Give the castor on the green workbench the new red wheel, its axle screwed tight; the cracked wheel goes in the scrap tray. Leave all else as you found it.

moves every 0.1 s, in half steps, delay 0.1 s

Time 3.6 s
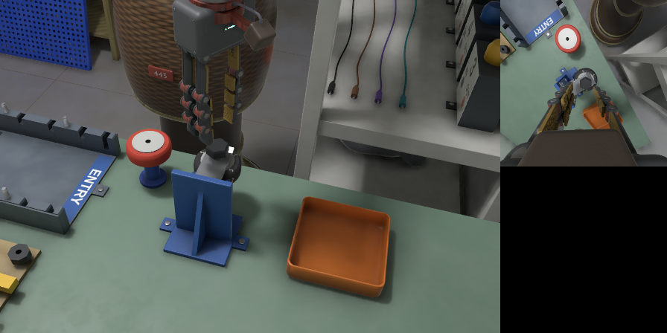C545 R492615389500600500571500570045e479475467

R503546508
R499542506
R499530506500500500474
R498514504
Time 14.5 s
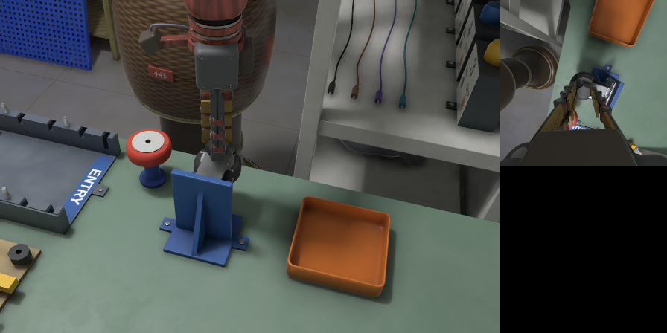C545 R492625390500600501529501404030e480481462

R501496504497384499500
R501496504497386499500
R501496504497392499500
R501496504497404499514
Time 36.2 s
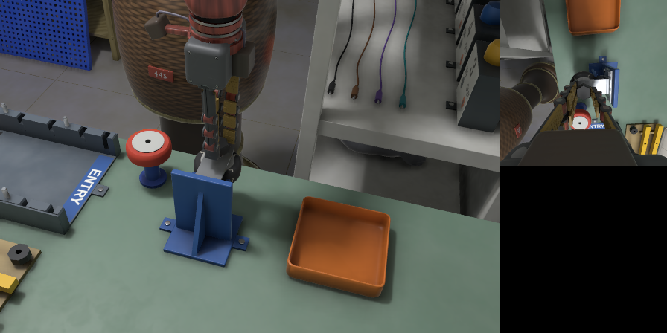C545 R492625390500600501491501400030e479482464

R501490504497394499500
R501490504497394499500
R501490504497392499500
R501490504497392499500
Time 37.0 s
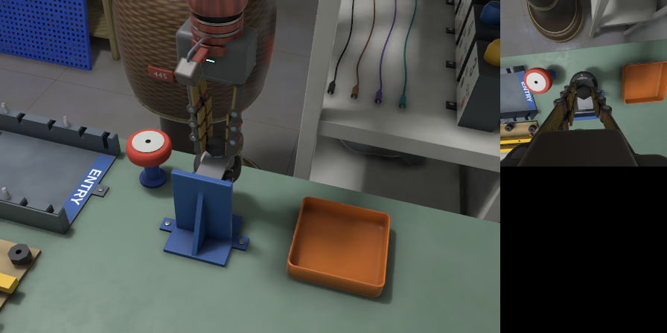C545 R492625390500600501597501476030e480481464

hold
hold
hold
R501492504499500498514
R501496504
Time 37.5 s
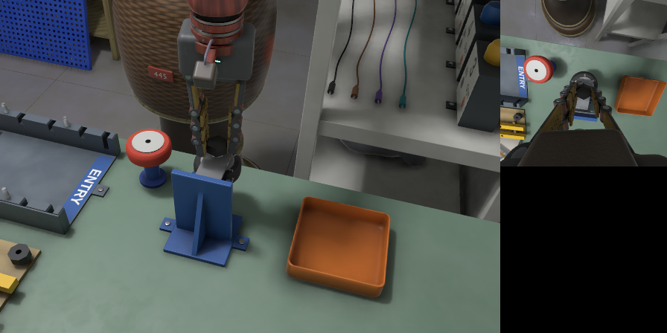C545 R492625390500600500600500493030e480481464

hold
hold
Re502496477
hold
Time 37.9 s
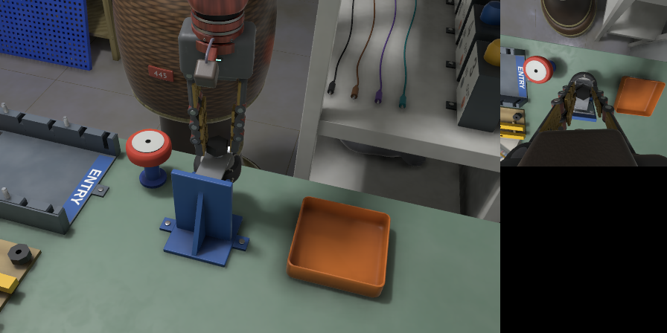C545 R492624391500600500600500493043e480481464

hold
R497498502500502500500
hold
hold
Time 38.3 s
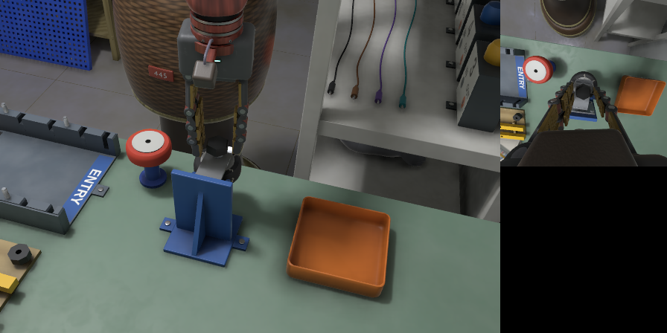C545 R492625390500600500600500492044e480481463

hold
R499496503500530500500
R498496501500562500500
R498496501499588498500
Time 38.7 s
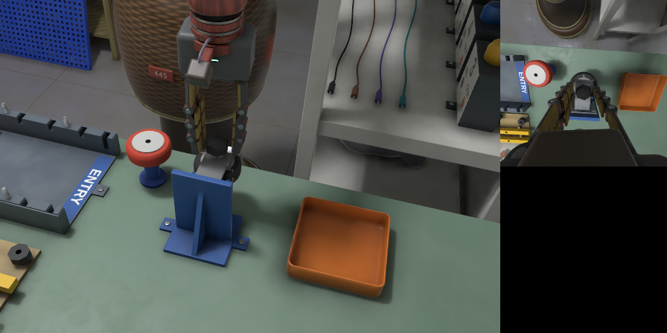C545 R492624390500600500598500478044e480481463

R499496503499604498500
R499496503500614500500
R499496503500616500500
R499498503499616498500
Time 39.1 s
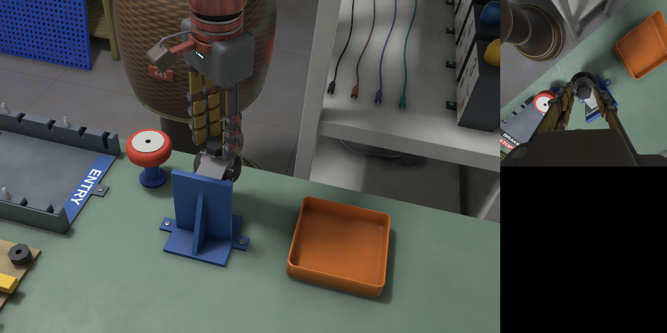C545 R492624390500600500547500412044e480481463

R498496504499614498500
R498496504502614499500
R498496501502616499500
R498498501500616500500
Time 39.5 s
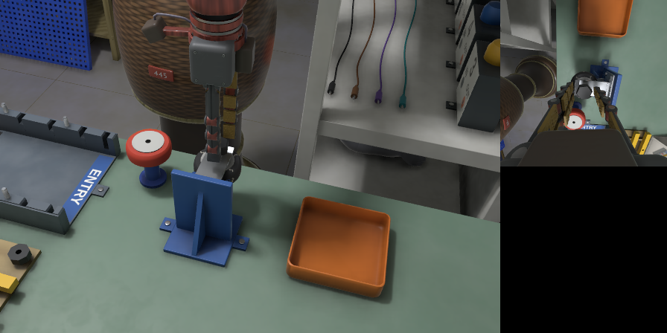C545 R492624390500600501476501403044e480481464

R499496503500616500500
R499496503499614498500
R499496503499614498500
R498496504500616500500
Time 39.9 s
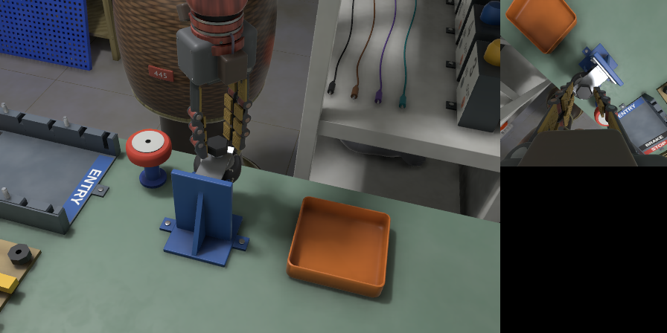C545 R492625390500600500408500462044e480481464

R499496503500616500500
R498496501499616498500
R499496503499614498500
R498496504499614498500
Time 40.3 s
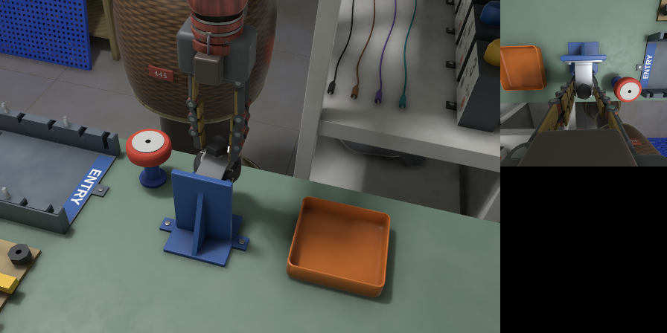C545 R492625390500600500406500534044e480481464

R499496503502616499500
R498496501502616499500
R498496501500614500500
R498496504499614498500
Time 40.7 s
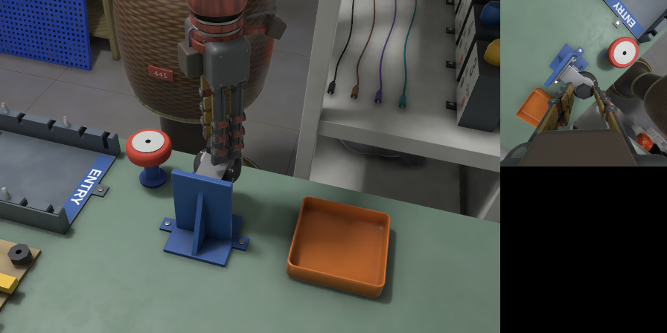C545 R492624390500600501462499592044e480481463

R499496506499614498500
R498496504500608500500
R499498503500596500475
R501498502500562500500
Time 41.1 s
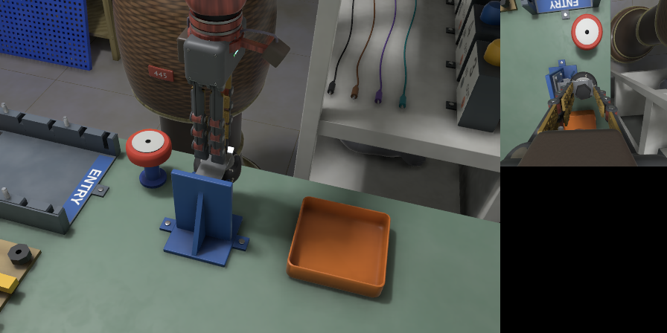C545 R492624390500600500539500592044e480481464

R499496503500526500500
hold
hold
hold
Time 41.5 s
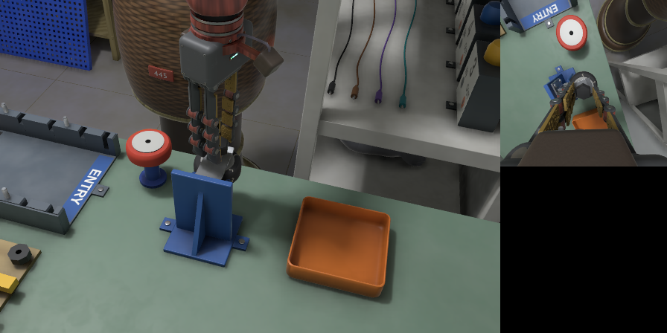C545 R492624390500600501557500582032e480481464

hold
hold
hold
R501498504500472500500
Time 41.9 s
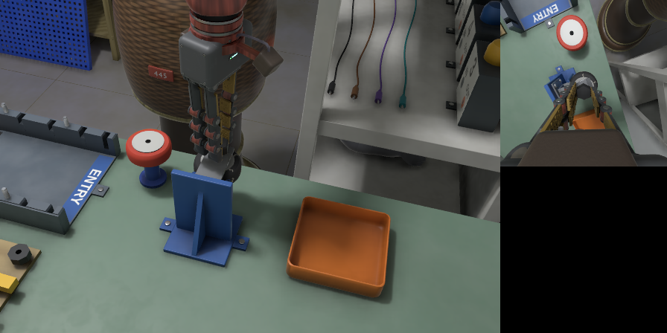C545 R492624390500600500556500583030e480481464

R501496504500442500500
R501496504500418500500
R501496504500402500500
R501496504500394500500
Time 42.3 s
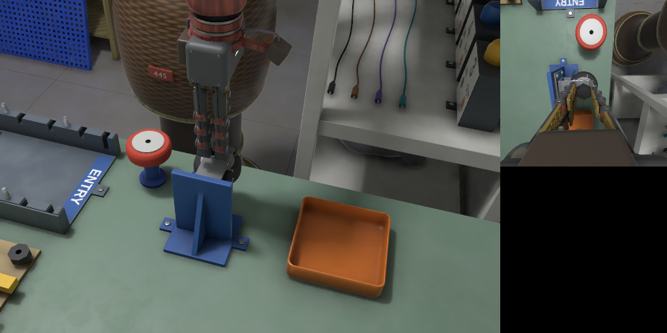C545 R492624390500600500506500600030e480481464

R501496504500392500500
R501496504500392500500
R501496504498392501500
R501494504498392501500
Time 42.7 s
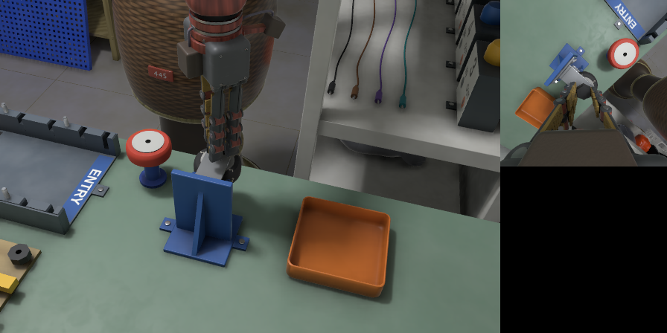C545 R492624390500600500435500576030e480481464

R501494504498392501500
R501494504500392500500
R498496504500392500500
R499498503500392500500
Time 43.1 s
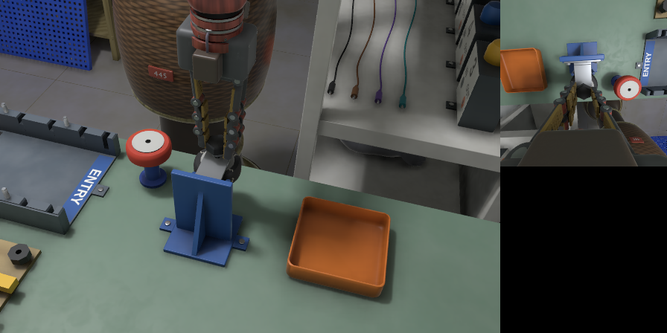C545 R492624390500600500400500508030e480481464

R499496503500392500500
R499496503501392502500
R499496503501392502500
R499496503500394500500
